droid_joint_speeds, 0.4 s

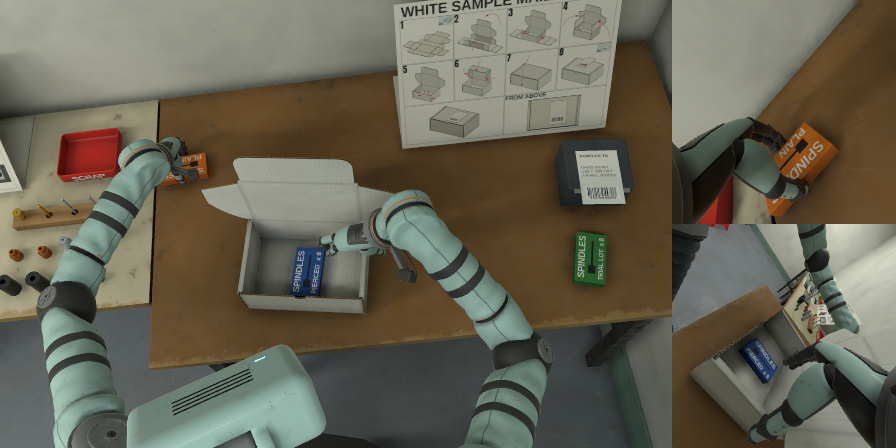R joints 62 29 -26 103 106 -109 0, 502 -28 125, 18 1 -98, -6 100 0, 81, tips 13 -10 103, 17 85 105, 4 89 106. L joints 63 52 -40 62 67 -69 53, 698 373 22, 0 0 -100, -98 -22 0, 50, tips 14 -10 105, 17 -76 105, 4 -69 106. Torso joints 185. Base. Camera 62 -157 1189, 41 14 -90, 14 -99 -9

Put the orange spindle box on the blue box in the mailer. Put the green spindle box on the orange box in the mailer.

[-0.24, 0.45, 0.34, 0.02, 0.44, -0.13, -0.33, 0.00, 0.000, 0.000, 0.000, 0.000, 0.000, 0.000, 0.000, 0.000, 0.000, 0.00, 0.00, 0.00, 0.00, 0.00, 0.00, 0.00, 0.57, 0.000, 0.000, 0.000, 0.000, 0.000, 0.000, 0.000, 0.000, 0.000, -0.001, 0.000, 0.000, 0.000]
